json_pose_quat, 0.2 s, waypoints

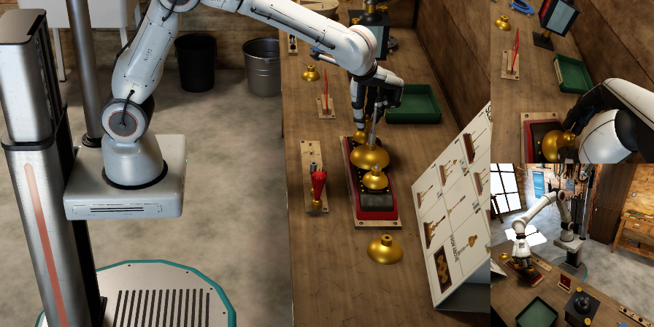R 669 74 126, 1 -1 -100, 64 77 0, 30, tips 22 40 177, 33 92 178, 9 92 178, -14 57 94, -30 55 85. Base. Camera 325 -1452 1040, 1 82 -57, 100 -2 -1
{"arm": {"position": [0.669, 0.074, 0.126], "rotation": [0.006, 0.342, 0.940, -0.002], "gripper": 0.030, "thumb": [0.022, 0.040, 0.177], "index": [0.033, 0.092, 0.178], "middle": [0.009, 0.092, 0.178], "ring": [-0.014, 0.057, 0.094], "little": [-0.030, 0.055, 0.085]}, "base": [0.000, 0.000, 0.000]}

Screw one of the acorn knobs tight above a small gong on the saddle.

{"arm": {"position": [0.670, 0.074, 0.125], "rotation": [0.002, 0.170, 0.985, 0.000], "ring": [-0.014, 0.058, 0.093], "little": [-0.030, 0.056, 0.084]}}
